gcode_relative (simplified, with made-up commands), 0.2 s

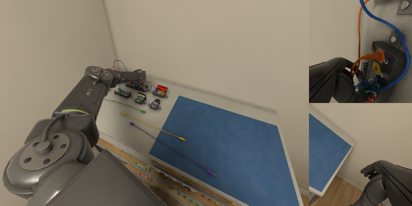R 344 -419 250, 0 0 -100, 100 1 0, 81, tips 13 -10 103, 18 89 104, 3 90 105, -11 90 102, -24 88 86. L 616 594 45, -12 70 -71, -99 -17 0, 0, tips 14 -29 90, 19 -45 92, 5 -38 54, -9 -36 47, -18 -35 43. Base. Head 37 46. Camera 117 48 563, 56 42 -72, 60 -80 0

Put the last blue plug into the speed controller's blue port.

T1 G91 G1 X0.2 Y0.5 Z0.1
T2 G91 G1 X0.5 Y-4.7 Z0.8
T2 M100 (thumb) 0.0 -1.1 -0.5
